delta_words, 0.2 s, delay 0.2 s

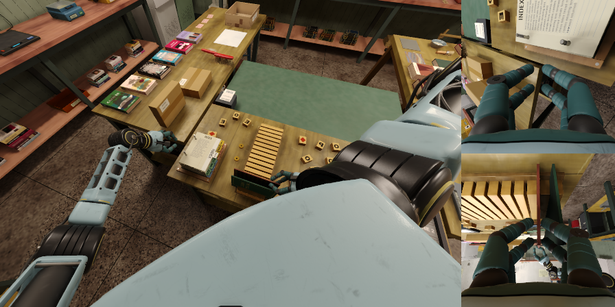R 182 607 203, -66 71 25, -36 -1 -93, 10, tips 18 -14 131, 19 12 130, -19 13 131, -19 -14 131. L -275 590 401, 33 80 51, -14 57 -81, 11, tips 19 13 131, 19 -14 131, -19 -14 131, -19 14 131. Base. Head -30 60. Camera 739, 0 87 50, 100 0 0

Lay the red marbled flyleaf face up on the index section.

R left 3 down 2 tipaway 0 open 3t500502500i500501502m500499501r500502500 L left 1 tipaway 0 open 1t500500500i500500500m500500500r500500500 B500500500
